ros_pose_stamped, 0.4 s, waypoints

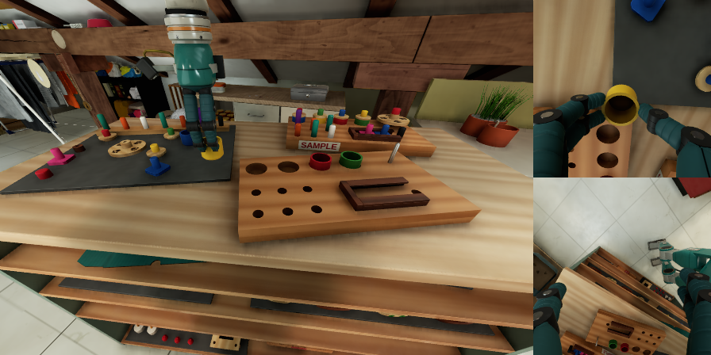R 360 -294 335, 0 1 -100, -98 21 0, 126, tips 0 -75 146, 12 74 147, -12 74 147. L 321 376 94, -1 0 -100, 62 79 -1, 35, tips 0 26 145, 12 -26 146, -12 -26 146. Base. Head 46 36. Camera 169 63 239, 56 58 -59, 72 -70 0
right_pose: {position: {x: 0.3600, y: -0.2944, z: 0.3351}, orientation: {x: -0.630, y: 0.777, z: 0.005, w: 0.002}}
right_gripper: {position: 0.1261}
right_thumb: {thumb_x: 0.0000, thumb_y: -0.0749, thumb_z: 0.1456}
right_index: {index_x: 0.0115, index_y: 0.0736, index_z: 0.1467}
right_middle: {middle_x: -0.0115, middle_y: 0.0736, middle_z: 0.1467}
left_pose: {position: {x: 0.3213, y: 0.3763, z: 0.0941}, orientation: {x: -0.325, y: -0.946, z: 0.003, w: 0.002}}
left_gripper: {position: 0.0355}
left_thumb: {thumb_x: 0.0000, thumb_y: 0.0262, thumb_z: 0.1451}
left_index: {index_x: 0.0115, index_y: -0.0265, index_z: 0.1465}
left_middle: {middle_x: -0.0115, middle_y: -0.0263, middle_z: 0.1464}
base: {forward: 0.0000, left: 0.0000, turn_left: 0.000}
head: {pan: 0.800, tilt: 0.627}

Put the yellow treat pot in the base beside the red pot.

right_pose: {position: {x: 0.3601, y: -0.2946, z: 0.3352}, orientation: {x: -0.630, y: 0.776, z: 0.005, w: 0.002}}
left_pose: {position: {x: 0.4014, y: 0.2940, z: 0.0952}, orientation: {x: -0.326, y: -0.945, z: 0.001, w: 0.000}}
left_gripper: {position: 0.0210}
left_thumb: {thumb_x: 0.0000, thumb_y: 0.0157, thumb_z: 0.1419}
left_index: {index_x: 0.0115, index_y: -0.0183, index_z: 0.1447}
left_middle: {middle_x: -0.0115, middle_y: -0.0181, middle_z: 0.1446}
base: {forward: -0.0001, left: 0.0000, turn_left: 0.000}
head: {pan: 0.798, tilt: 0.626}
